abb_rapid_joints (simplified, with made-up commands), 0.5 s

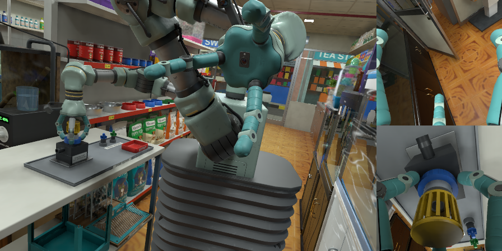R joints 103 4 -102 57 -107 106 -101, 598 -11 104, 0 0 -100, 48 -88 0, 60, tips 0 -40 146, 33 19 147, -31 19 146. L joints 139 14 26 144 48 127 112, 68 552 418, 37 87 -34, 92 -39 0, 142, tips 0 82 147, 71 -41 147, -71 -41 147. Torso joints 295. Base. Camera 49 831 433, 13 -96 -23, -98 -17 14
T_ROB_R: MoveAbsJ [102.8,4.0,-102.0,57.5,-107.0,106.0,-100.7], v10, fine, tool0;
T_ROB_R: g_MoveTo 59.8;
T_ROB_R: Set_thumb [0.0,-39.5,146.1];
T_ROB_R: Set_index [32.7,18.7,146.5];
T_ROB_R: Set_middle [-31.3,18.7,146.3];
T_ROB_L: MoveAbsJ [139.4,13.6,25.5,143.7,47.5,127.1,112.0], v10, fine, tool0;
T_ROB_L: g_MoveTo 142.1;
T_ROB_L: Set_thumb [0.0,82.0,146.6];
T_ROB_L: Set_index [71.1,-41.0,146.5];
T_ROB_L: Set_middle [-71.1,-41.0,146.5];
Set_torso [295.4];
Set_base [0.0,0.0,0.0];

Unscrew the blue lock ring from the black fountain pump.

T_ROB_R: MoveAbsJ [101.0,4.2,-98.2,57.5,-111.9,109.1,-31.6], v40, fine, tool0;
T_ROB_R: g_MoveTo 59.2;
T_ROB_R: Set_thumb [0.0,-39.6,146.1];
T_ROB_R: Set_index [32.9,18.8,146.6];
T_ROB_R: Set_middle [-30.6,17.9,146.1];
Set_base [-0.1,0.0,0.0];
